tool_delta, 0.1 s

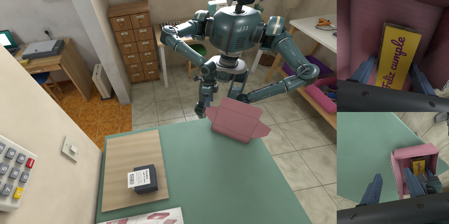R 181 695 618, 11 97 -22, 50 13 86, 44. L 358 898 601, -2 100 -5, 51 5 86, 67. Base. Camera 1727, -6 78 63, 100 8 0

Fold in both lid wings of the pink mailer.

R500500500 L496499446509501500500 B500500500
